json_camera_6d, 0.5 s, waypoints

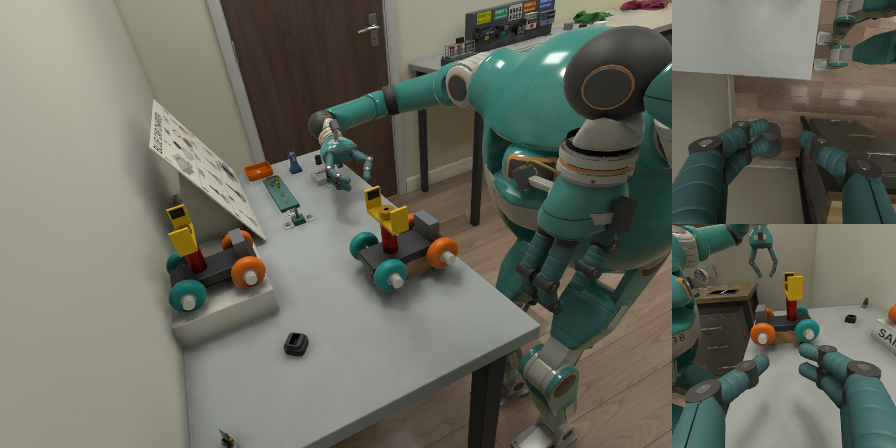R 45 -102 841, 35 69 -63, -93 31 -19, 30, tips 0 -24 145, 12 23 146, -12 23 147. L 264 73 430, 16 82 54, 91 -34 25, 30, tips 0 24 146, 12 -23 147, -12 -23 147. Base. Camera 489, -16 -82 -54
{"right": {"position": [0.045, -0.102, 0.841], "rotation": [-0.065, -0.659, -0.749, -0.933, 0.307, -0.190], "gripper": 0.030, "thumb": [0.000, -0.024, 0.145], "index": [0.012, 0.023, 0.146], "middle": [-0.012, 0.023, 0.147]}, "left": {"position": [0.264, 0.073, 0.430], "rotation": [-0.391, -0.453, 0.801, 0.907, -0.339, 0.251], "gripper": 0.030, "thumb": [0.000, 0.024, 0.146], "index": [0.012, -0.023, 0.147], "middle": [-0.012, -0.023, 0.147]}, "base": [0.000, 0.000, 0.000]}

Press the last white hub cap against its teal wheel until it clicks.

{"done": true}
